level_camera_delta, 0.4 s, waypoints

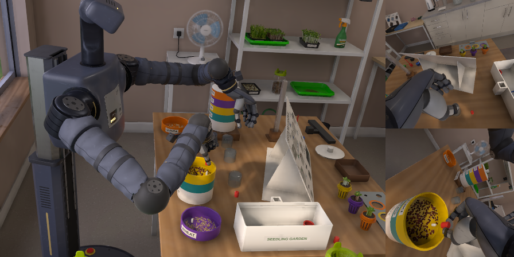R 113 733 1237, 35 94 2, -6 0 100, 3, tips 15 33 124, 16 58 126, 7 45 62, -10 43 56, -22 42 51. L 236 610 1293, 8 94 -34, -90 -8 -43, 33, tips 15 -23 124, 21 -71 125, 4 -71 126, -12 -71 122, -28 -74 109. Base. Camera 885, 4 44 90, 100 -8 0

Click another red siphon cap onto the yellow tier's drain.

R503521503501500502497t501511497i502489496m500500500r500500500l501500500 L500500500500500500499t500500500r500500500l500500500 B500500500
